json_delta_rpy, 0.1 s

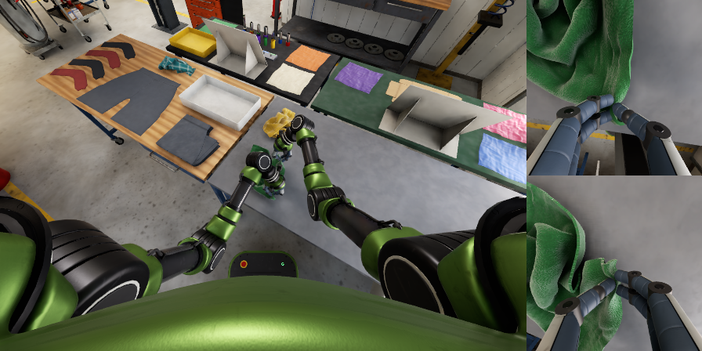R 621 -92 866, 0 0 -100, 19 -98 0, 0, tips 0 -7 145, 12 9 147, -12 8 147. L 431 -48 867, 0 0 -100, -42 -91 0, 0, tips 0 5 146, 12 -9 147, -12 -7 146. Base. Head 0 62. Camera 99 -1 1667, 47 0 -88, 0 -100 0

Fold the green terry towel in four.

{"left": {"position": {"x": 0.5, "y": -0.4, "z": 0.1}}}
